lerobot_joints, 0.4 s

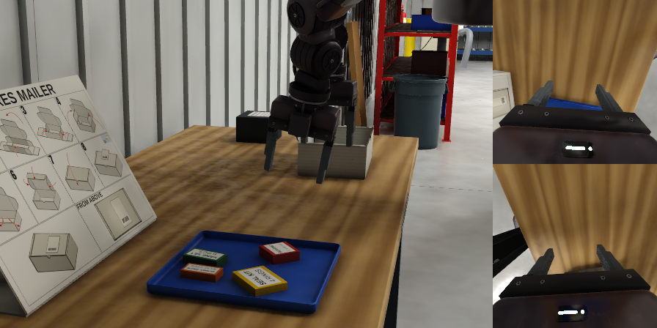R joints 84 26 -111 114 -70 -14 109, 344 -68 121, 0 0 -100, 92 -38 0, 84. L joints 87 49 -116 110 -50 -13 38, 434 157 112, 13 -18 -97, -94 30 -18, 84. Torso joints 838. Base. Camera 563 1312 400, -4 -97 -23, -100 4 0
{"right_j1.pos": 83.9, "right_j2.pos": 25.6, "right_j3.pos": -110.9, "right_j4.pos": 113.8, "right_j5.pos": -70.3, "right_j6.pos": -14.4, "right_j7.pos": 109.1, "right_grip.pos": 77, "left_j1.pos": 86.5, "left_j2.pos": 49.1, "left_j3.pos": -116.1, "left_j4.pos": 110.5, "left_j5.pos": -50.1, "left_j6.pos": -12.7, "left_j7.pos": 37.9, "left_grip.pos": 76, "t1.pos": 838.1, "forward.pos": 0.0, "left.pos": 0.0, "turn_left.pos": 0.0}

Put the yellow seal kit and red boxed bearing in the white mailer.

{"right_j1.pos": 83.9, "right_j2.pos": 25.7, "right_j3.pos": -111.0, "right_j4.pos": 114.2, "right_j5.pos": -70.3, "right_j6.pos": -14.6, "right_j7.pos": 109.3, "right_grip.pos": 77, "left_j1.pos": 86.6, "left_j2.pos": 49.2, "left_j3.pos": -116.1, "left_j4.pos": 110.8, "left_j5.pos": -50.1, "left_j6.pos": -13.0, "left_j7.pos": 38.1, "left_grip.pos": 76, "t1.pos": 838.1, "forward.pos": 58.9, "left.pos": 98.9, "turn_left.pos": 7.9}
